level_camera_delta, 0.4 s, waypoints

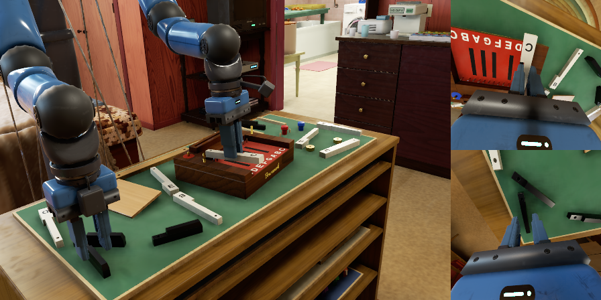R -228 372 524, 0 100 1, 76 0 65, 27. L 2 324 779, 7 100 -6, -56 -1 -83, 12. Base. Camera 423, -2 38 92, 100 5 0

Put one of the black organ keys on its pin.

R500513500499501500473 L497507499500500500489 B500500500
